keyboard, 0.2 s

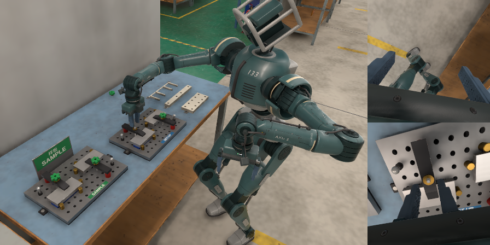R -192 838 1113, 0 100 0, 51 0 86, 30. L 218 746 723, 0 100 0, -95 0 30, 110. Base. Camera 941, 3 60 80, 100 -5 0

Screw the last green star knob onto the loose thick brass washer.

R> r1
